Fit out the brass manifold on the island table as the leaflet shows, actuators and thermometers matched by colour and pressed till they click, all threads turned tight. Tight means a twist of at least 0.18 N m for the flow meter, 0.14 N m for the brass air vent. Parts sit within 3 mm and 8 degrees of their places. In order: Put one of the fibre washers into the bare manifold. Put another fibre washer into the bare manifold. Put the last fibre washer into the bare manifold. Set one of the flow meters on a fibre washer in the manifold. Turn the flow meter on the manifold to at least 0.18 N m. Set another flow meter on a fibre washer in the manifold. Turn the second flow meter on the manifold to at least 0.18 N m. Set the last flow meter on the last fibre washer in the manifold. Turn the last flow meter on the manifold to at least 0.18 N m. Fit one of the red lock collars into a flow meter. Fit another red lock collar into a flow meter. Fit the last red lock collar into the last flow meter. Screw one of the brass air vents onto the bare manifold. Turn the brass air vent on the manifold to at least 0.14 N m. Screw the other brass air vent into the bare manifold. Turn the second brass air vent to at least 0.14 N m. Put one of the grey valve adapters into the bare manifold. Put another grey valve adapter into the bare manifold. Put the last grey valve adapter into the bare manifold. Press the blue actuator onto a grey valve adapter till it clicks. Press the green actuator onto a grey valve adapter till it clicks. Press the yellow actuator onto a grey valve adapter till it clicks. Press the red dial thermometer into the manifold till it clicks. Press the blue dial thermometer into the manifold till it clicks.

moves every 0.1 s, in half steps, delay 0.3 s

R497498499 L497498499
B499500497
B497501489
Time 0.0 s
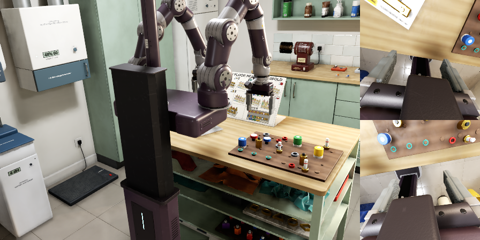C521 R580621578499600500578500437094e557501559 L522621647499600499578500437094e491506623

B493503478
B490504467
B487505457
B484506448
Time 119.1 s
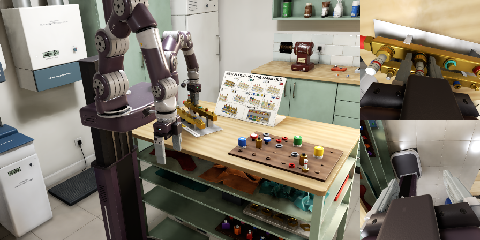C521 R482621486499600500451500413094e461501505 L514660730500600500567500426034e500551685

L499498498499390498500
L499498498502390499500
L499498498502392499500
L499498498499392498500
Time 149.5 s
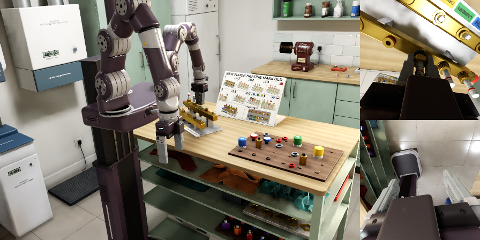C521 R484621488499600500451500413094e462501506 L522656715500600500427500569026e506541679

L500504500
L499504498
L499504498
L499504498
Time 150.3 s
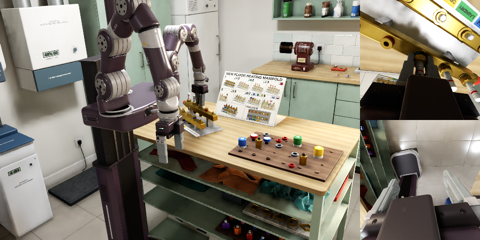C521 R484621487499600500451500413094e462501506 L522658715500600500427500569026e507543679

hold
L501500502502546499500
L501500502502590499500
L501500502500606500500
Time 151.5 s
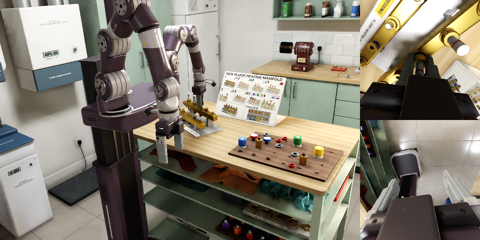C521 R484621487500600500451500413094e462501506 L522659715500600499558501581026e507544680

L501500502500608500500
L501500502501608502500
L501500502503610501500
L501500502500610500500
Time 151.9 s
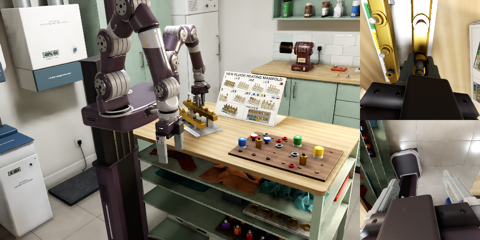C521 R484621487500600500451500413094e462501506 L522659714500600499600500504026e507544680

L501500502501608502500
L501500502503608501500
L501500502502610499500
L501500502501610502500
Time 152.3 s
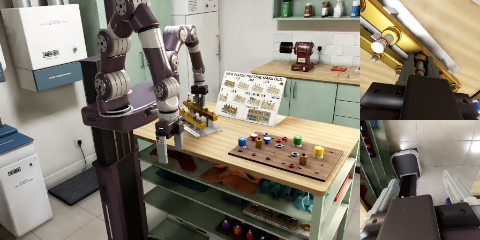C521 R484621487500600500451500413094e462501506 L522659715500600499571500430026e507544680

L501500502501608502500
L501500502502608499500
L501500502502610499500
L501500502501610502500
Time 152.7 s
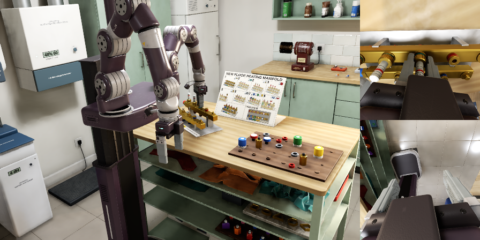C521 R484621487500600500451500413094e462501506 L522659715499600499508500400026e507544680

L501500502503608501500
L501500502502608499500
L501500502500610500500
L501500502500610500500
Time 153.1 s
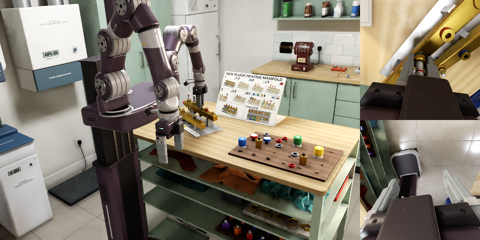C521 R484621487500600500451500413094e462501506 L522659715500600500433499425026e507544680

L501500502500602500500
L501500502502564499500
hold
hold
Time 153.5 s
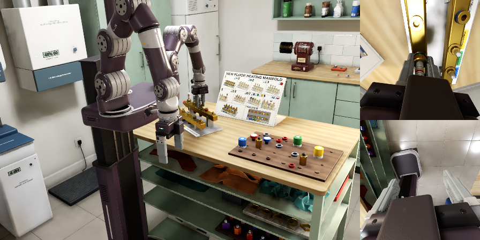C521 R484621487500600500451500413094e462501506 L522659715500600499400500496026e507544680

hold
L500498500500500500500
hold
hold
hold
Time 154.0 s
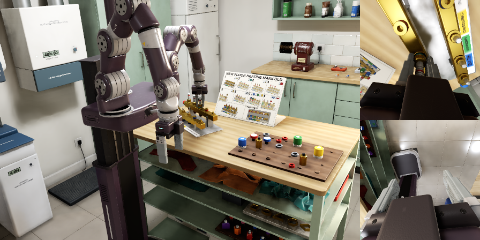C521 R484621487499600500451500413094e462501506 L522659715500600500401500515026e507544680

L499498498
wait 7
L499498498500500500510
L499498498500500500508
hold
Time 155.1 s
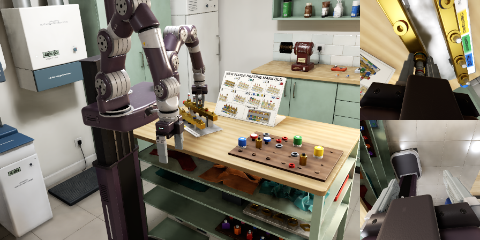C521 R484621488499600500451500413094e462501506 L522659715500600499401500515026e507543680

hold
L499498498500496500500
L500498500502460499500
L498500501502416499500
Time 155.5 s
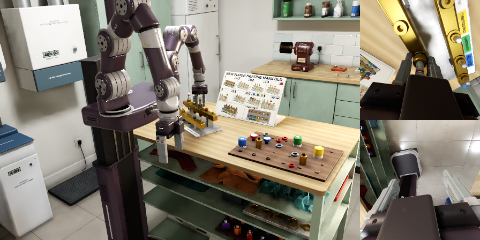C521 R484621488499600500451500413094e462501506 L522659715500600499401500514034e507543680

L498500501500394500500
L500500500500392500500
L499498498500392500500
L498498497499390498500
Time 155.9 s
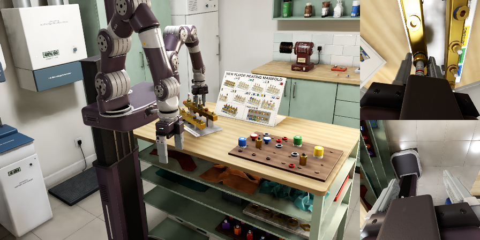C521 R484621487499600500451500413094e462501506 L522660715500600500407500464034e507544680

L499498498499390498500
L499498498500392500500
L499498498500392500500
L499498498500390500500
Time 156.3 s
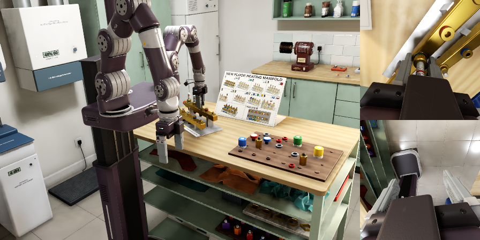C521 R484621487499600500451500413094e462501506 L522660715500600500463500407034e507544680

L499498498500390500500
L499498498500392500500
L499498498501392497500
L499498498501390497500
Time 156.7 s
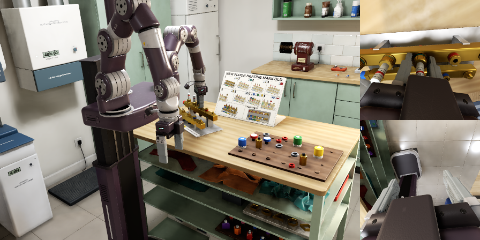C521 R484621488499600500451500413094e462501506 L522660715500600500543500410034e507544680

L497498499500390500500
L497498499500392500500
L499498498499392498500
L499498498499390498500
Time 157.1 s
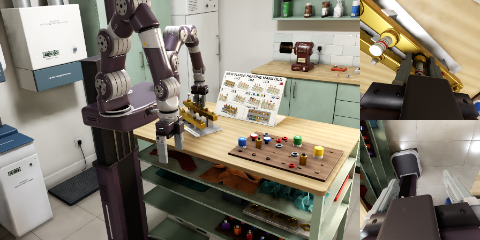C521 R484621487499600500451500413094e462501506 L522660715500600500595500470034e507544680

L499496498500390500500
L499498498502390499500
L499498498502392499500
L499498498499392498500
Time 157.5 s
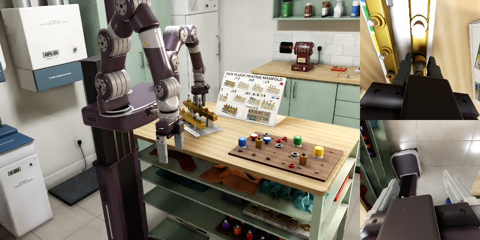C521 R484621488499600500451500413094e462501506 L522659715500600499587501549034e507544680

L499498498499390498500
L499498498502390499500
L499498498502390499500
L499498498500392500500
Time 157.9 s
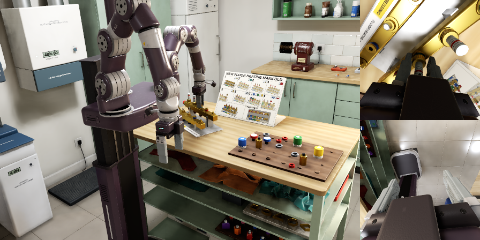C521 R484621488499600500451500413094e462501506 L522660715500600500513500599034e507544680

L499498498500392500500
L499498498500396500500
L499498498500432500500
L499498498502474499500
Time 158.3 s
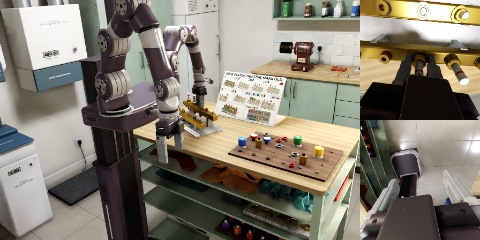C521 R484621487499600500451500413094e462501506 L522660715500600500445500583034e507544680

hold
L497498499500500500466
L497498499
hold
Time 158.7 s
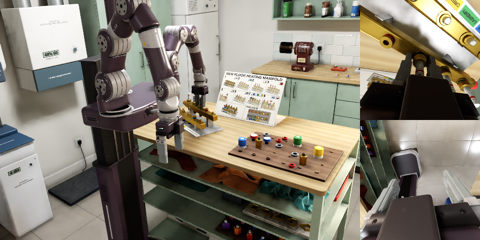C521 R484621488499600500451500413094e462501506 L522660715500600500422500562034e507544680

hold
hold
hold
hold
hold
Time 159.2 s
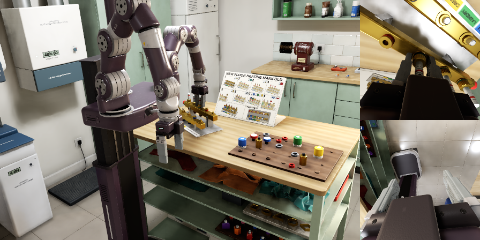C521 R484621488499600500451500413094e462501506 L522660715500600500422500562026e507544680

L497498499500506500500
L497498499500542500500
L497498499500584500500
L497498499500604500500
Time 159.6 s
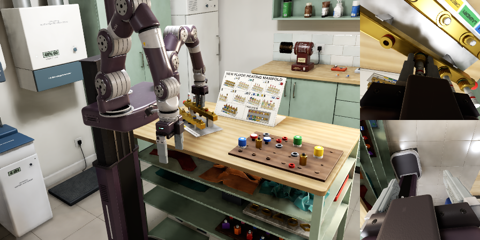C521 R484621487499600500451500413094e462501506 L522660715500600500423500564026e507544680

L497498499500610500500
L497498499501610502500
L497498499501610502500
L498498501500612500500
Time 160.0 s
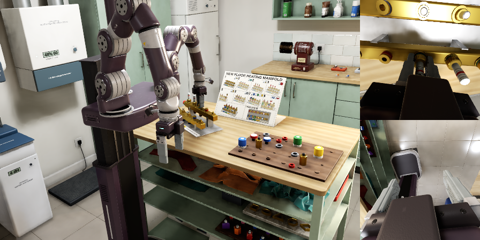C521 R484621487499600500451500413094e462501506 L522660715500600500482500598026e507544680

L498498501500610500500
L497498502501610502500
L497498502501610502500
L498498501501610502500
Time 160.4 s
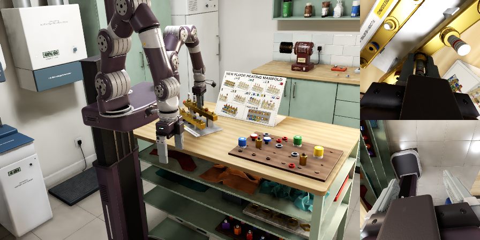C521 R484621487499600500451500413094e462501506 L522660714500600500560500580026e507544680

L499498503500610500500
L499498503500612500500
L499498503503610501500
L499498503503610501500
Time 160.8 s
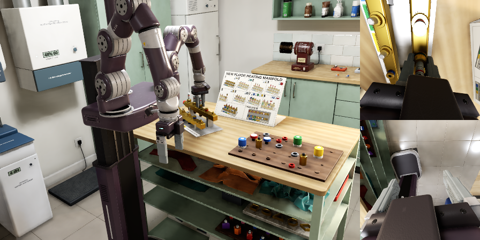C521 R484621487499600500451500413094e462501506 L522660714500600499600500500026e507544680

L499498503501610502500
L499498503501610502500
L499498503503610501500
L501498502502612499500
